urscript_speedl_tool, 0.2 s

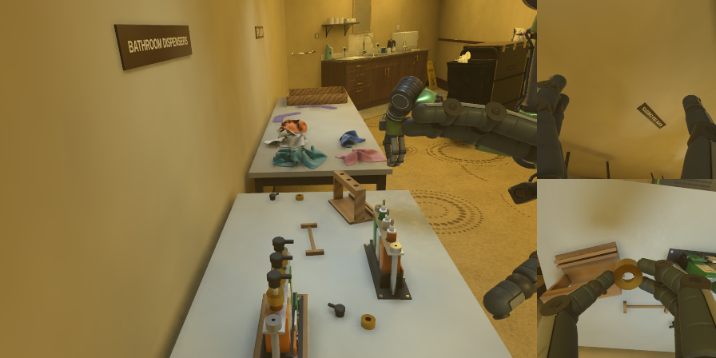R 374 416 1144, 1 100 1, 10 1 -100, 24, tips 0 -21 144, 12 20 147, -12 20 146. L 140 131 259, -98 8 -19, 19 73 -66, 126, tips 0 75 145, 12 -74 147, -12 -74 147. Base. Camera 653, -2 37 93, 100 7 0

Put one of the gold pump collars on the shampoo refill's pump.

speedl(in_tool([-0.123, 0.210, -0.038, 0.01, 0.01, -1.23]), a=5) # right
rq_move(237) # right
set_thumb([0.000, 0.000, 0.000]) # right
set_index([0.000, 0.000, 0.000]) # right
set_middle([0.000, 0.000, 0.000]) # right
speedl(in_tool([0.000, 0.000, 0.000, 0.00, 0.00, 0.00]), a=5) # left
rq_move(0) # left
set_thumb([0.000, 0.000, 0.000]) # left
set_index([0.000, 0.000, 0.000]) # left
set_middle([0.000, 0.000, 0.000]) # left
set_base([0.000, 0.000, 0.00])
